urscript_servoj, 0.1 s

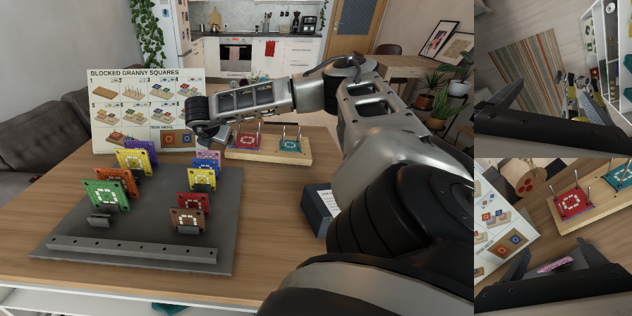R joints 107 70 -120 100 -133 78 -64, 499 -507 115, 37 -61 -70, -93 -31 -21, 90. L joints 117 83 -87 127 -68 112 -132, 290 330 241, 0 0 -100, 0 -100 0, 110. Torso joints 406. Base. Head -53 34. Camera 93 -71 448, 49 -66 -56, -80 -60 0
servoj([1.8642, 1.2144, -2.0929, 1.7408, -2.3217, 1.3546, -1.1194]) # right
rq_move(46) # right
servoj([2.0406, 1.4480, -1.5099, 2.2149, -1.1899, 1.9481, -2.2985]) # left
rq_move(0) # left
set_torso([0.406])
set_base([0.000, 0.000, 0.0000])
set_head([-0.9318, 0.5958])

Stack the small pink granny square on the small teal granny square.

servoj([1.8679, 1.1659, -2.1155, 1.7617, -2.3103, 1.3717, -1.3406]) # right
set_base([0.000, 0.000, -0.0003])
set_head([-0.9297, 0.5955])
